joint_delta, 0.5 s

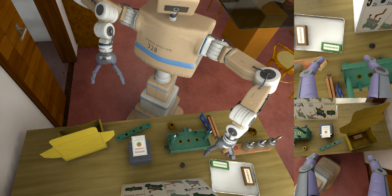R joints 133 25 -102 102 -68 17 -126, 458 -122 361, 41 23 -88, 50 -87 0, 126, tips 0 -74 146, 0 74 147. L joints 117 58 -129 84 -69 8 -125, 431 507 145, 14 7 -99, 51 -86 2, 105, tips 0 64 148, 0 -58 149. Torso joints 533. Base. Camera 873 285 1047, -51 -24 -82, -48 88 5

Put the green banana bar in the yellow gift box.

R501501500500499501500500 L320408449152561698198509t500502498i500493498 B500500500
